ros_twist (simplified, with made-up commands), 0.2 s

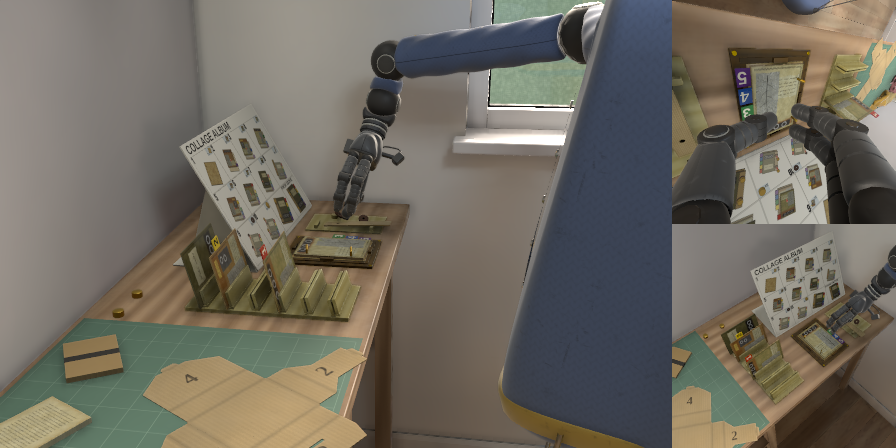R 767 -513 92, 0 64 -77, -32 73 61, 16, tips 0 -20 177, 15 19 178, -15 18 178. Base. Camera -86 861 654, 51 -79 -35, -85 -53 -2

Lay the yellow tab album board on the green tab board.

twist: {linear: {x: -0.019, y: 0.178, z: 0.062}, angular: {x: -0.11, y: -0.43, z: 0.89}}
gripper: {position: 0.016}
thumb: {thumb_x: 0.000, thumb_y: 0.000, thumb_z: 0.000}
index: {index_x: 0.000, index_y: 0.000, index_z: 0.000}
middle: {middle_x: 0.000, middle_y: 0.000, middle_z: 0.000}
cmd_vel: {linear: {x: 0.000, y: 0.000}, angular: {z: 0.00}}
